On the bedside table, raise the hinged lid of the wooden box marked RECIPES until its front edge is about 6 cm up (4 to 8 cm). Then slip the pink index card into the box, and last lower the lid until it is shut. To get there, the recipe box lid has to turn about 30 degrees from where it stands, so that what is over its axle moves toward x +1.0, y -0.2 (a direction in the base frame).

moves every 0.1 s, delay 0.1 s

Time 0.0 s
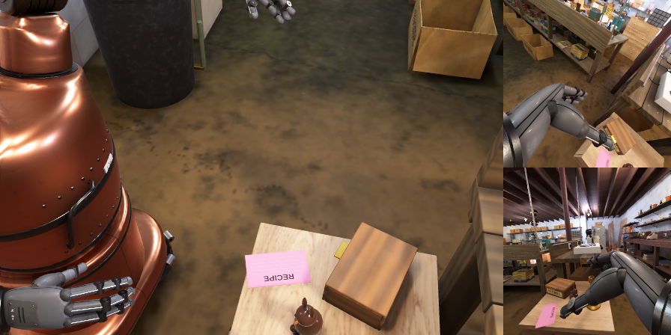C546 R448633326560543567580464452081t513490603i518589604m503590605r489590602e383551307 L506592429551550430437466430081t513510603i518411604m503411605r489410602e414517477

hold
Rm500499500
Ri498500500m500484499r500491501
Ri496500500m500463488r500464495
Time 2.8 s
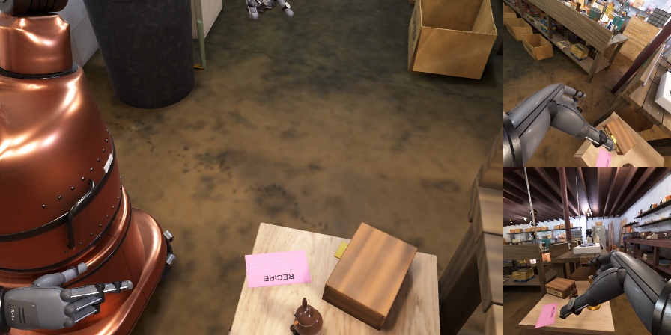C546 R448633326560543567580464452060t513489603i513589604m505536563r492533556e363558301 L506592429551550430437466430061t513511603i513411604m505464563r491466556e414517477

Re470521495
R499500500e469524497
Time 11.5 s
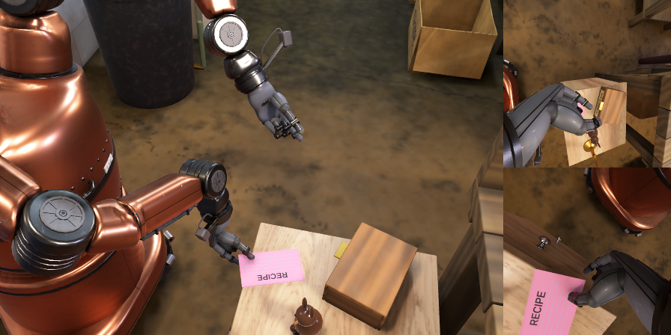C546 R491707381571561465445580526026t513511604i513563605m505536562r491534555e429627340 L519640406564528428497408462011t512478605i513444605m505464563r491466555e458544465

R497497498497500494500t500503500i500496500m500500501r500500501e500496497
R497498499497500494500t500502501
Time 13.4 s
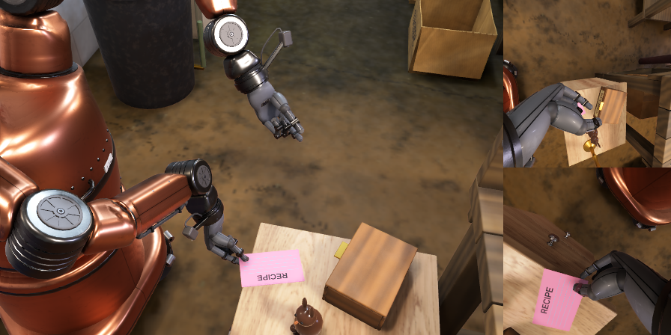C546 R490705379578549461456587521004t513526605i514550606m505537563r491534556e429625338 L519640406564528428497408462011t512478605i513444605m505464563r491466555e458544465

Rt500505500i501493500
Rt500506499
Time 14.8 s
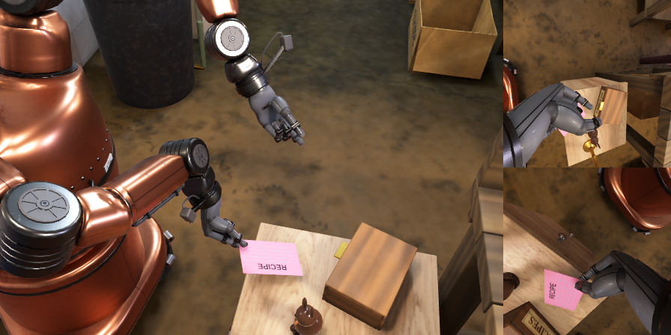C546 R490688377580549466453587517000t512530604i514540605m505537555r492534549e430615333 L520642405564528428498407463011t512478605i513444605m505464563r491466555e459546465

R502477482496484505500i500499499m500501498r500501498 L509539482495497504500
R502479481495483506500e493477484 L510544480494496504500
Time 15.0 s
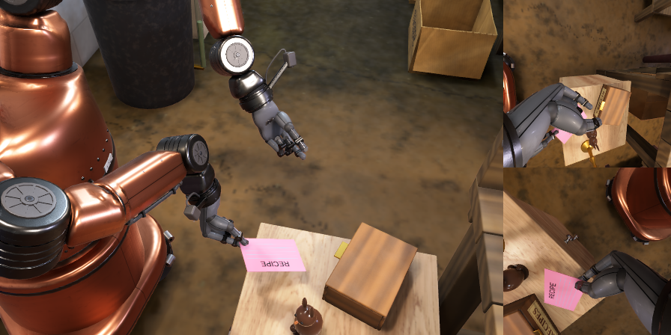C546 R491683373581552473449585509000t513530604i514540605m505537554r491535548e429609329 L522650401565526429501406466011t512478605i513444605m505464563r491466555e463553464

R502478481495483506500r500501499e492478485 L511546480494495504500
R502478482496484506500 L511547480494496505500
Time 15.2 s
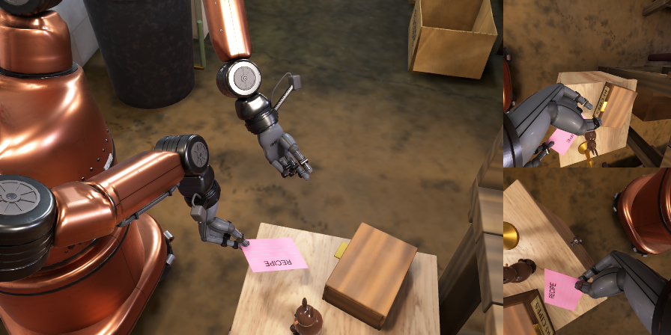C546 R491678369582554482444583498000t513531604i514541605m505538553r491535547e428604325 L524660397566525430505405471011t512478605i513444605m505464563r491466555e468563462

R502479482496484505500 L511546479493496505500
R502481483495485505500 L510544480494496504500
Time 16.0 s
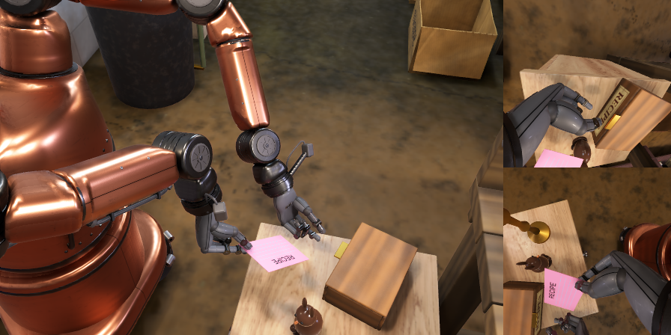C546 R493666360578562503441576473000t513531604i514541605m505538553r491536547e423589318 L531689384570522432516403485011t512478605i513444605m505464563r491466555e474597453

hold
hold
R500500500 L507501495
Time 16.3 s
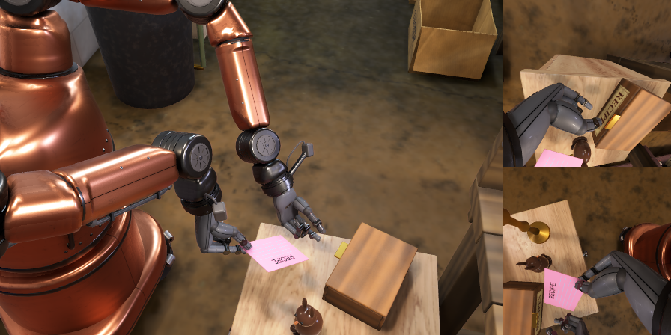C546 R493666360578562503441576473000t513531604i514541605m505538553r491536547e423589318 L531689384570523432516403485011t512478605i513444605m505464563r491466555e474597453

Rt503510497i500499499 L513501490
L515501487
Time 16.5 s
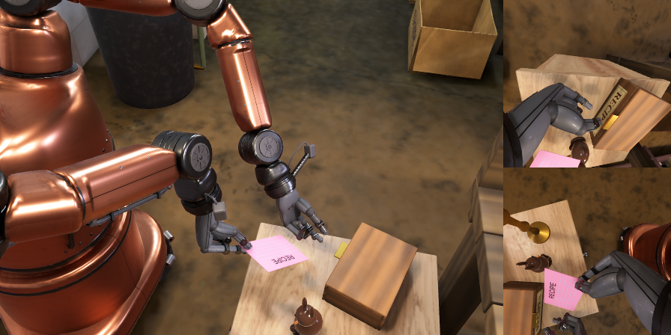C546 R493666360578562503441576473000t513531604i514541605m505538553r491536547e423589318 L533689383570522432516403485011t512478605i513444605m505464563r491466555e473597451

L515500487
L513500489
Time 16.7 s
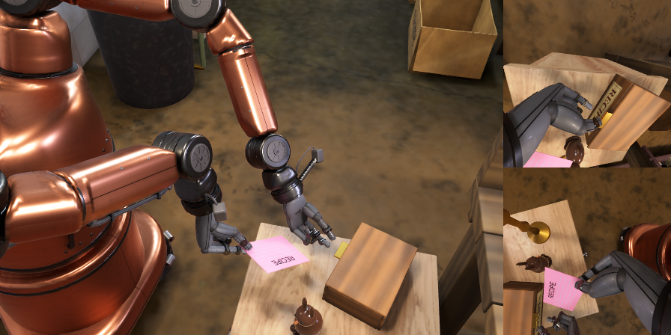C546 R493667360578562503441576473000t513531605i514541605m505538553r491536547e423589318 L537689380570522432516403485011t512478605i513444605m505464563r491466555e473598446

L510499492
L506499496
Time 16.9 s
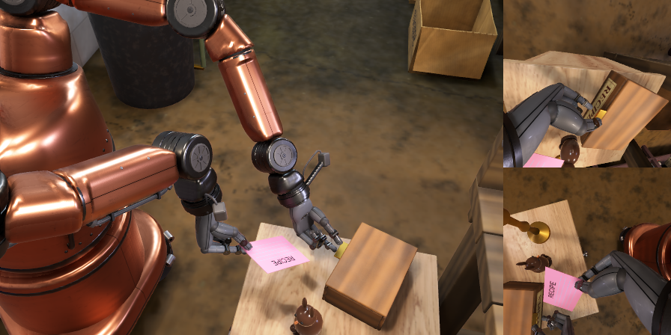C546 R493667360578562503441576473000t513531605i514541605m505538553r491536547e423589318 L539689378570522432516403485011t512478605i513444605m505464563r491466555e472599441

hold
L500500500
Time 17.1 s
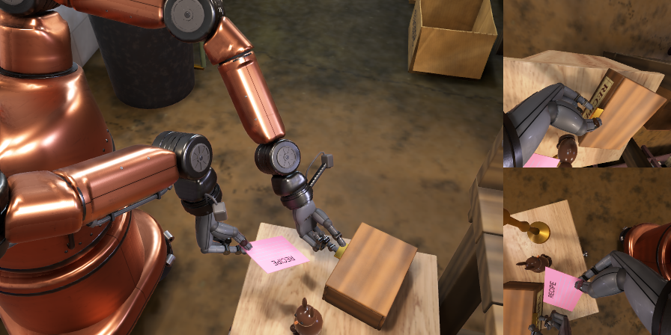C546 R493667360578562503441576473000t513531605i514541605m505538553r491536547e423589318 L540689377570522432516403485011t512478605i513444605m505464563r491466555e472599439

Lt500494500i500504500
hold
Lt500494500i500505500
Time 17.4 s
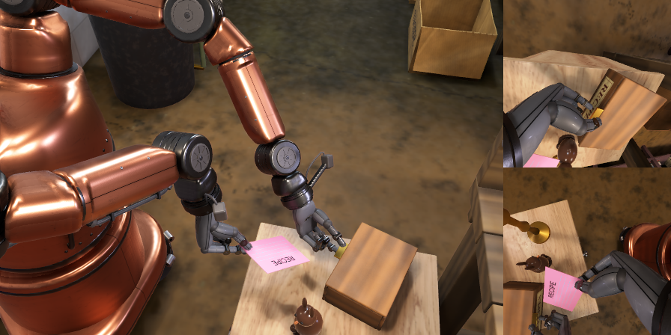C546 R493667360578562503441576473000t513531604i514541605m505538553r491536547e423589318 L540689377570522432516403485010t512477605i513445605m505464563r491466555e471599438

Lt500495500i500505500
Lt500495500i501505500
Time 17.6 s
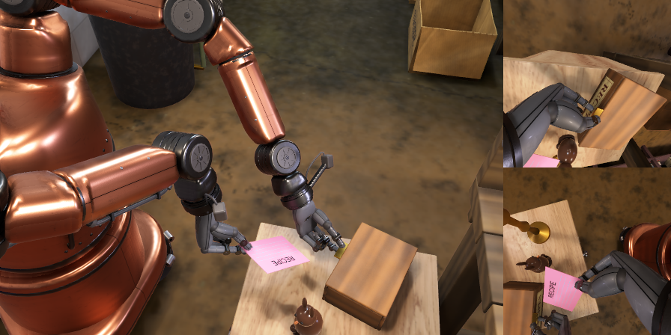C546 R493667360578562503441576473000t513531604i514541605m505538553r491536547e423589318 L540689377570522432516403485004t513472605i513448605m505464563r491466555e471599438

Lt500495500i501505500
Lt500498500i501505500
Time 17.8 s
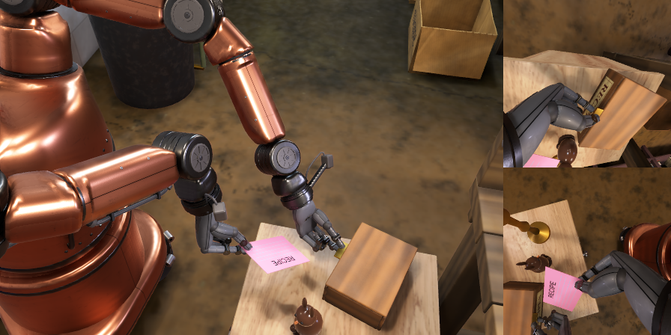C546 R493667360578562503441576473000t513531604i514541605m505538553r491536547e423589318 L540689377570522432516403485000t513470605i513451605m505464563r491466555e471599438

Lt500500499i500505500
Lt500496499i500502499m500500499
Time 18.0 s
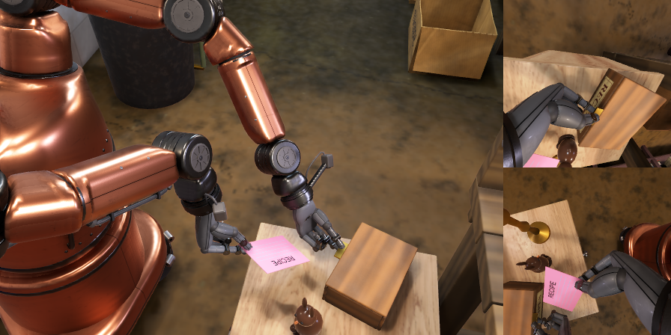C546 R493667360578562503441576473000t513531604i514541605m505538553r491536547e423589318 L540689377570522432516403485000t513469605i514454606m505464563r491466555e471599438

Lt501491497i501506497m500500498r500500499
Lt502486496i502509496m500500497r500500497
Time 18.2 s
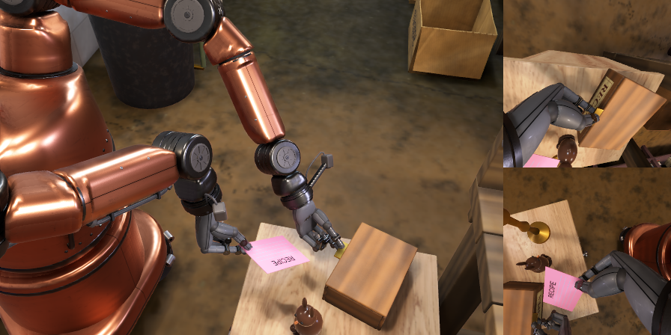C546 R493667360578562503441576473000t513531604i514541605m505538553r491536547e423589318 L540689377570522432516403485000t512469605i514455606m505464563r491466555e471599438

Li502510496m500500497
Lt501488496m500500497
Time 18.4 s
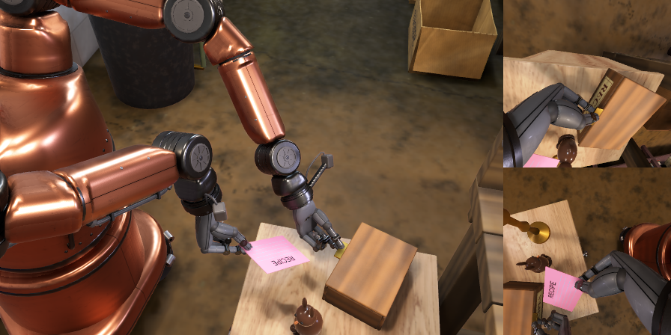C546 R493667360578562503441576473000t513531604i514541605m505538553r491536547e423589318 L540689377570522432516403485000t513468605i514455605m505464561r491466554e471599438

L499499501m500500497r500500498
L494496504501501501500r500500498
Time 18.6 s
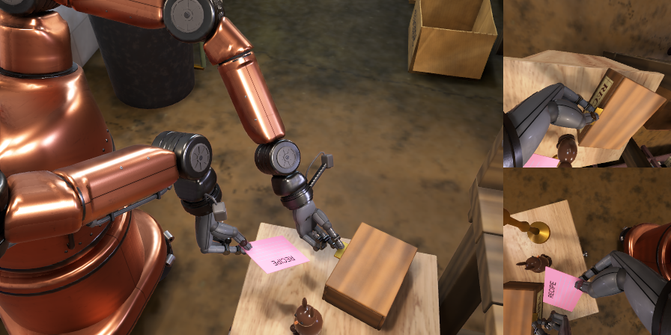C546 R493667360578562503441576473000t513531604i514541605m505538553r491536547e423589318 L540689377570522432516403485000t513467605i514455605m505464559r491466552e471599438

L489492507502501503500m500500497r500500498
L491486506503500505500r500500498
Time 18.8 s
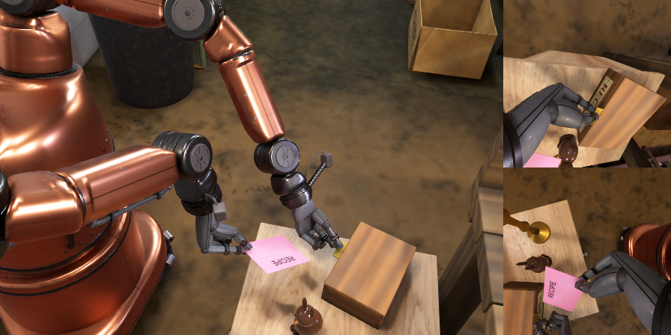C546 R493667360578562503441576473000t513531604i514541605m505538553r491536547e423589318 L539688377570523432517403484000t513467604i514455605m505464557r491466551e472598439

L495482502504500506500
L500479499505500507500m500500498r500499498
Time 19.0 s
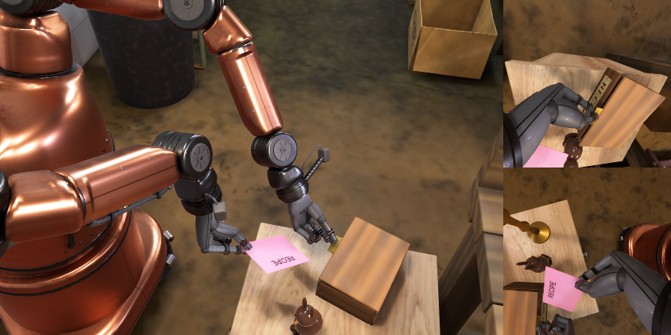C546 R493667360578562503441576473000t513531604i514541605m505538553r491536547e423589318 L537686379569527433520404482000t513467604i514455605m505463556r491466550e472592438

L504478498505500508500
L508476496504500507500
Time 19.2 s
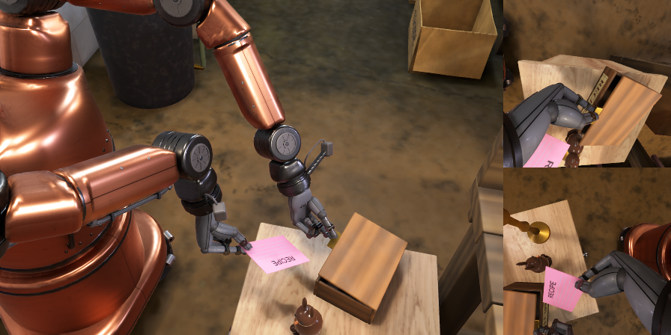C546 R493667360578562503441576473000t513531604i514541605m505538553r491536547e423589318 L537682379567533433525406478000t513467604i514455605m505463555r491466549e469585430

L508479496504500507500m500499499r500499499
L508482496505500506500
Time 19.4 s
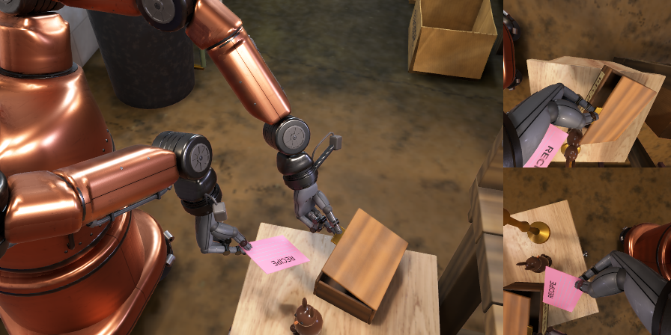C546 R493667360578562503441576473000t513531604i514541605m505538553r491536547e423589318 L538676378565539434530408476000t513467604i514455605m505463554r491465548e465581422

L507485496504500505500
L504492497
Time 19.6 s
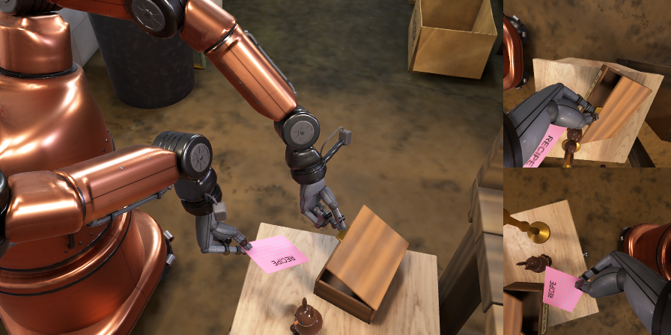C546 R493667360578562503441576473000t513531604i514542605m505538553r491536547e423589318 L540672377563544436535410473000t513467604i514455605m505463553r491465548e463581417

hold
hold
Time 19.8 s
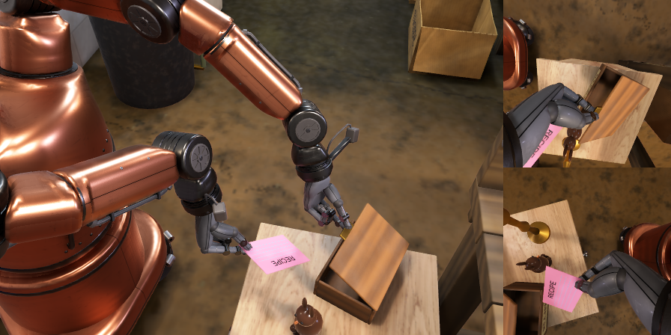C546 R493667360578562503441576473000t513531604i514542605m505538553r491536547e423589318 L541670376562547437537412471000t513467604i514455605m505462553r491465547e462582416

hold
hold
R507504506503498499500
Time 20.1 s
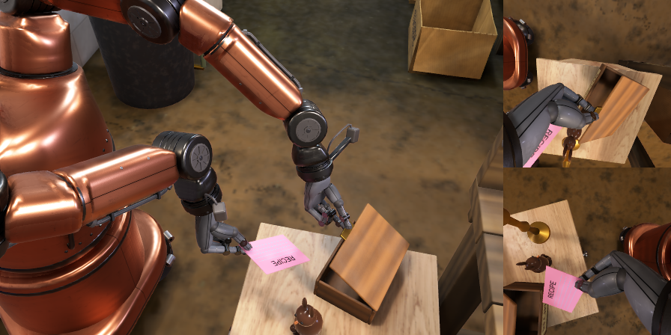C546 R493667360578562503441576473000t513532604i514542605m505538553r491536547e423589318 L541671376562547437537412471000t513467604i514455605m505462553r491465547e462582416

R514508511506497498500
R520511513509498498500
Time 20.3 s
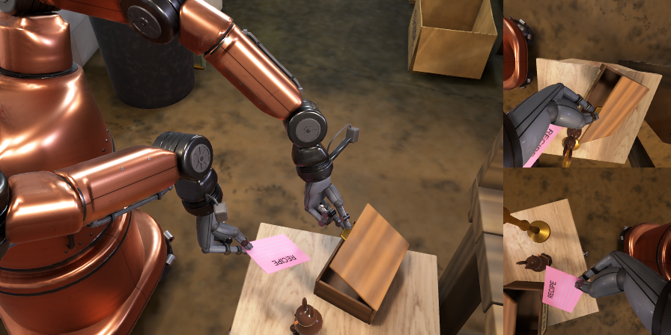C546 R494667361579562505442577473000t513532604i514542605m505538553r491536547e423590318 L541671376562547437537412471000t513467604i514455605m505462553r491465547e462582416

R524511512511498497500
R525512509512500496500 L500499500
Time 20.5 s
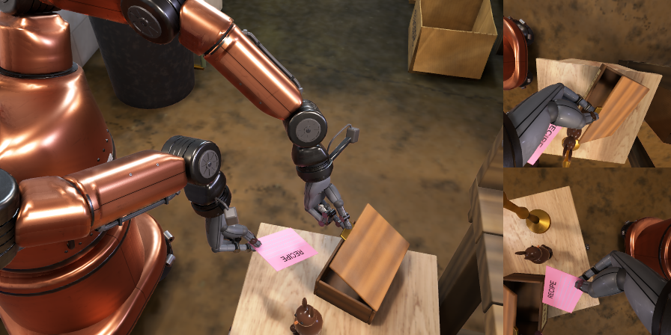C546 R498670364579560510443579478000t513532604i514542605m505538553r491536547e424593320 L541671376562547437537412471000t513467604i514455605m505462553r491465547e462582416

R525512506512502495500e501524504
R527512503511503495500e503525507
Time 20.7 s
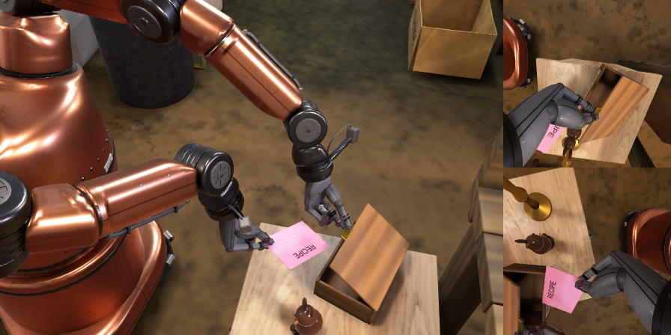C546 R504672366581557516445582485000t513532604i514542605m505538553r491536547e425597321 L541671376562547437537412471000t513467604i514455605m505462553r491465547e462582416

R528513500510503495500
R530513498510503496500
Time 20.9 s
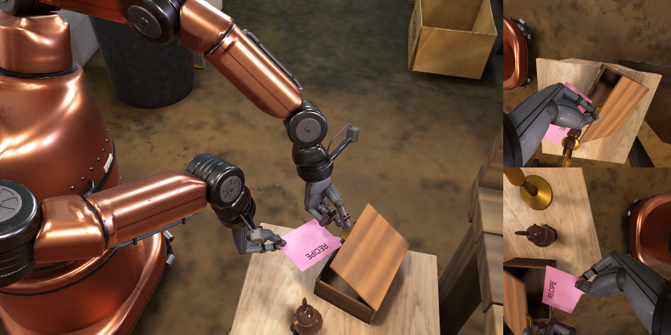C546 R510675367583552519448585493000t513532604i514542605m505538553r491536547e426603322 L541671376562546437537412471000t513467604i514455605m505462553r491465547e462582416

R531514496508503497500
R532515495
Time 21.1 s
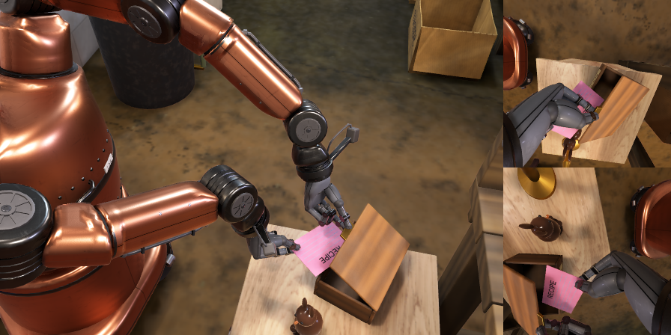C546 R517678367585548520450587501000t513532604i514542605m505538553r491536547e427608325 L541671376562546437537412471000t513467604i514455605m505462553r491465547e462582416

R530514494499499499500
R524511494494496500500
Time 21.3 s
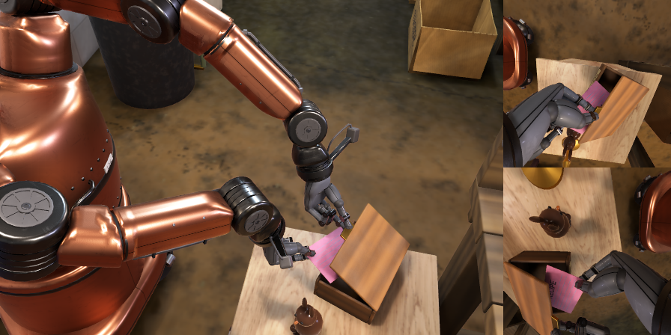C546 R524681366586547521452587505000t513532604i514542605m505538553r491536547e430612331 L541671376562547437537412471000t513467604i514455605m505462553r491465547e462582416

R517508495491494502500
R511506497490493503500
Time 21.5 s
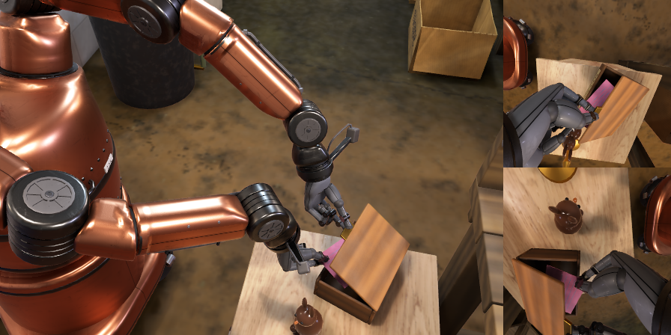C546 R530684365585547522452587500000t513532604i514542605m505538553r491536547e434614338 L541671376562547437537412471000t513467604i514455605m505462553r491465547e462582416

R507504499490493503500
R504503499490493502500
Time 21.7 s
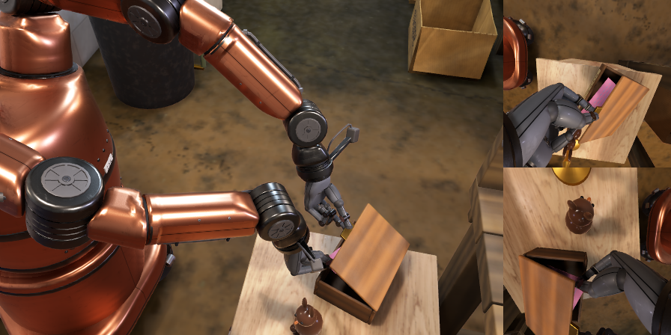C546 R533685364583551523450586491000t513532604i514542605m505538553r491536547e436614344 L541671376562546437537412471000t513467604i514455605m505462553r491465547e462582416

R503502499490493502500
R503501500490493503500
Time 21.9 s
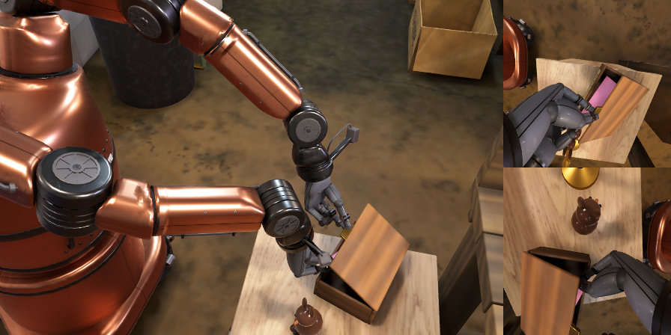C546 R534686364581554523449584481000t513532604i514542605m505538553r491536547e438614348 L541671376562546437537412471000t513467604i514455605m505462553r491465547e462582416

R503501501491494503500
R502501501493495502500
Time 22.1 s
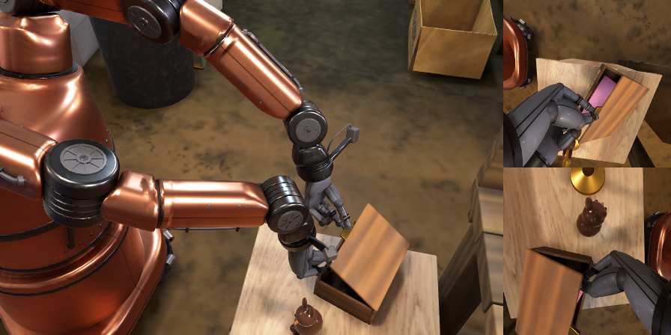C546 R534687364579557523449581472000t513532604i514542605m505538553r491536547e440614353 L541671376562547437537412471000t513467604i514455605m505462553r491465547e462582416

R501500500495496501500
hold
